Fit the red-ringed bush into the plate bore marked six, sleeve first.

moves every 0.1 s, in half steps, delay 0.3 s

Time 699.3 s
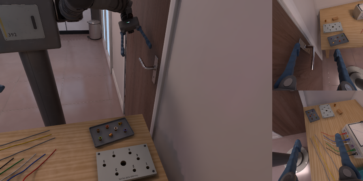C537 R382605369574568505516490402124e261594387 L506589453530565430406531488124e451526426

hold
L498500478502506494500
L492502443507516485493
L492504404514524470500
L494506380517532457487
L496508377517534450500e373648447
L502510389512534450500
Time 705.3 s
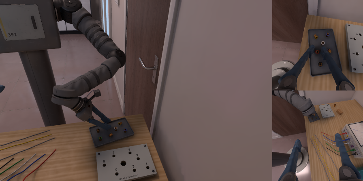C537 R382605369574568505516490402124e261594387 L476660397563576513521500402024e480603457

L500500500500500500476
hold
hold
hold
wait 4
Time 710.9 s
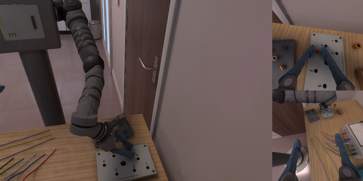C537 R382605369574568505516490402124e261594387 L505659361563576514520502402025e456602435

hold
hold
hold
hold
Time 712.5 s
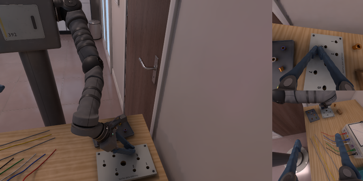C537 R382605369574568505516490402124e261594387 L505659361563576514520501402000e455602435

L453398491500500500540e524454489
L455408492502498501540e520450485
L463428496502498501540
L477456497502498501540
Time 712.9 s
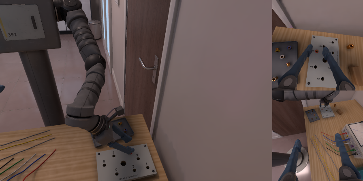C537 R382605369574568505516490402124e261594387 L502648361563576514520501402040e458600435

L490480500502500501540
L497494500502500501528
hold
hold
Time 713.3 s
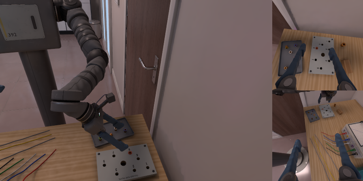C537 R382605369574568505516490402124e261594387 L495634359563576514520501402096e461593433

hold
hold
hold
hold
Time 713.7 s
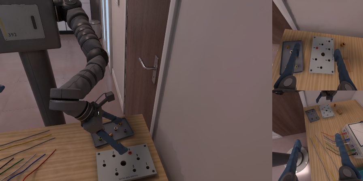C537 R382605369574568505516490402124e261594387 L495633359563576514520502402124e461592433

hold
hold
hold
hold
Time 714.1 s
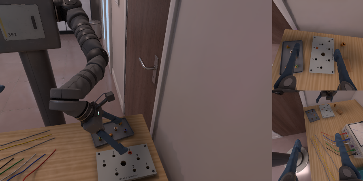C537 R382605369574568505516490402124e261594387 L495633359563576515520502402124e461592433

hold
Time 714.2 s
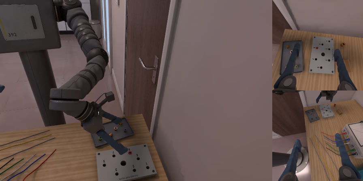C537 R382605369574568505516490402124e261594387 L495633359563576515520502402124e461592433

hold
hold
hold
hold
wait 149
done
